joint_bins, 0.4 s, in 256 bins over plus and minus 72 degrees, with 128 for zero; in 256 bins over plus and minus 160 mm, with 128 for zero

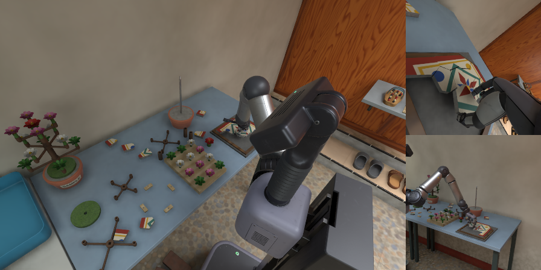R joints 143 22 -44 115 -104 -14 147, 311 -523 56, 0 0 -100, 0 -100 0, 26, tips 13 11 104, 13 63 105, 6 38 53, -8 36 47. Torso joints 725. Base. Camera 96 365 867, 33 -64 -69, -86 -50 5

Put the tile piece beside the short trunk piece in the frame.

129 129 130 129 123 124 133 35 128 128 128 128 128 128 128 128 128 128 128 128 128 128 128 128
